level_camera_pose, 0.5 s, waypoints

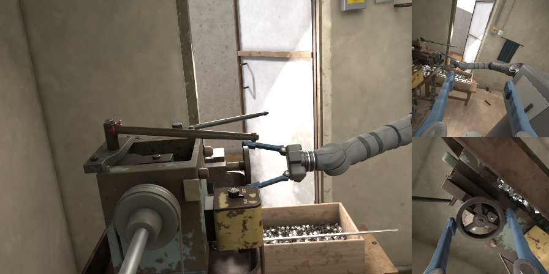R 85 431 1114, -100 0 3, -2 73 -69, 124. L 389 179 592, 13 18 98, 98 -18 -10, 124. Camera 1450, -3 28 96, 100 9 0
R521608529400500503498573431124 L597545398513518598598482490124

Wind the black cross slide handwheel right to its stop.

R521608529400500503498573431080
